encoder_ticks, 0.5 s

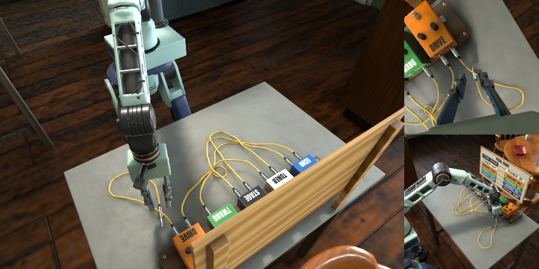R joints 21 51 -3 77 4 42 -5, 626 -251 81, 16 -6 -98, -35 -94 0, 34. Torso joints 390. Base. Camera 1004 -338 769, -56 35 -75, 55 83 -2
2287,2629,2012,2924,2096,2525,1991,34,390,0,0,2048

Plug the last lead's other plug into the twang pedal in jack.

2286,2622,2006,2967,2097,2494,1999,34,391,0,0,2048
